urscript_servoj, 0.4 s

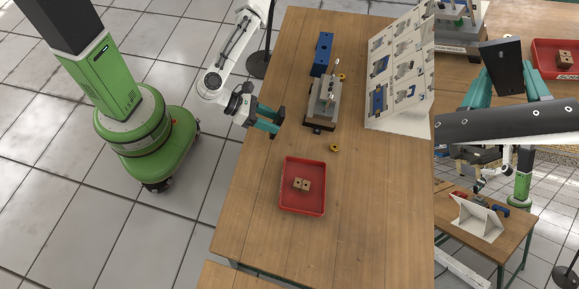R joints -46 59 132 123 22 -100 59, 730 -65 910, 89 18 -41, 29 -93 22, 48. Torso joints 568. Base. Camera 811 -501 1561, -28 40 -87, 90 43 -8
servoj([-0.8003, 1.0217, 2.3082, 2.1417, 0.3912, -1.7370, 1.0272])
rq_move(125)
set_torso([0.568])
set_base([0.000, 0.000, 0.0000])

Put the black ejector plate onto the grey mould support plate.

servoj([-1.0878, 1.1440, 2.0028, 2.2641, -0.2032, -1.4271, 0.9401])
rq_move(152)
set_base([0.000, 0.000, -0.0002])
